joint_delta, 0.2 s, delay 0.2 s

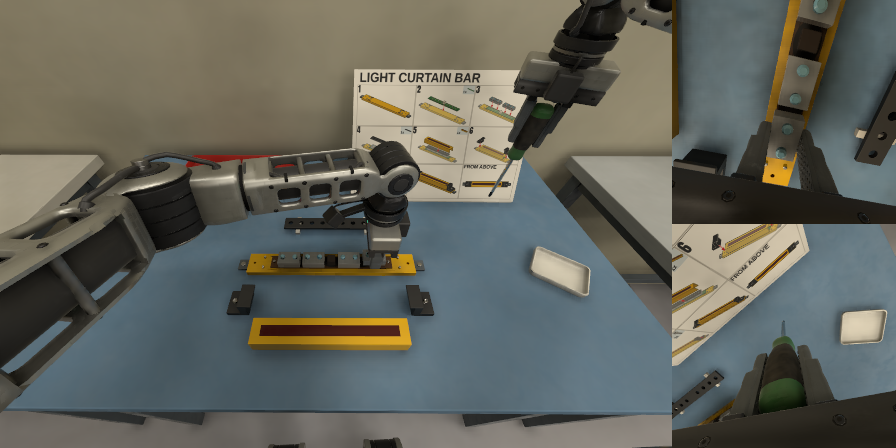R joints 104 50 -98 70 -82 96 -132, 526 -361 227, 0 0 -100, -48 -88 0, 29. L joints 73 -3 -89 76 73 -88 -14, 407 -93 43, 0 0 -100, 100 -5 0, 27. Torso joints 460. Base. Head -2 49. Camera 118 -3 471, 66 -3 -75, -4 -100 0

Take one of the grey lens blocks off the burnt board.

R500500500500500500500490 L500524487641500478615473 B500500500
